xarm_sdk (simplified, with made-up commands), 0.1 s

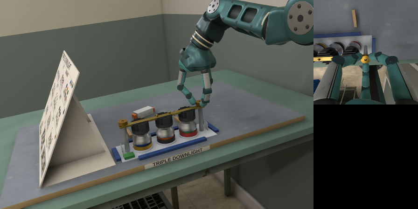R 531 160 937, -1 0 -100, -40 -92 0, 20, tips 0 -18 152, 15 9 152, -16 9 151. Base. Camera -171 391 1219, 92 -14 -36, -19 -97 -11
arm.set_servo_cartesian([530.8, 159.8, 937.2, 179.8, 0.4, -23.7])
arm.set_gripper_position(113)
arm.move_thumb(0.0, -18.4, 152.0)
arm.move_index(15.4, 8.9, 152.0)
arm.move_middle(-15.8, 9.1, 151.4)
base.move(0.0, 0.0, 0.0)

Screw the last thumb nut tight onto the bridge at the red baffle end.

arm.set_servo_cartesian([530.1, 160.2, 937.1, 180.1, 0.0, -47.6])
arm.set_gripper_position(28)
arm.move_thumb(0.0, -13.0, 149.7)
arm.move_index(11.0, 5.5, 149.5)
arm.move_middle(-11.4, 5.7, 149.1)
